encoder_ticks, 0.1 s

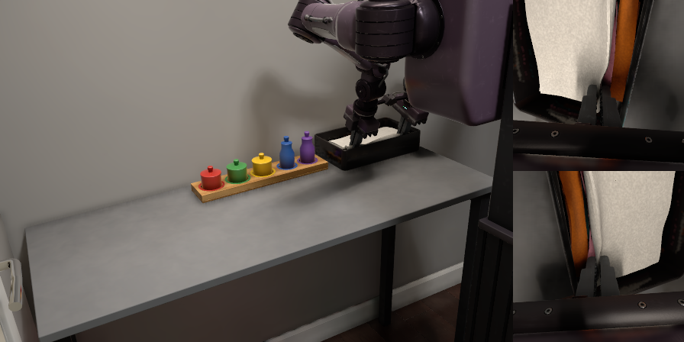R joints 91 47 -123 100 -45 -20 49, 524 -235 61, 34 0 -94, 94 -1 34, 4. L joints 90 -4 -122 76 -55 -13 82, 528 -52 62, 35 0 -94, -94 0 -35, 4. Torso joints 791. Base. Camera -661 833 646, 83 -38 -41, -44 -89 -7
3083,2587,649,3188,1538,1815,2604,4,3069,2005,655,2913,1421,1898,2979,4,791,0,0,2048

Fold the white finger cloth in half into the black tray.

3079,2584,649,3184,1540,1815,2603,4,3066,2005,654,2912,1423,1897,2977,4,791,0,0,2048
